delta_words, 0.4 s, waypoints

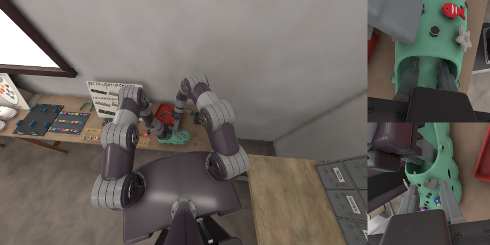R -56 776 398, -21 85 -49, 2 51 86, 34. L -105 850 354, 42 91 -3, -8 0 -100, 30. Base. Head -13 61. Camera 900, 0 87 48, 100 0 0

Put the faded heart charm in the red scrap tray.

R left 3 down 19 near 7 tipaway 0 L right 1 down 3 tipaway 0 B500500500
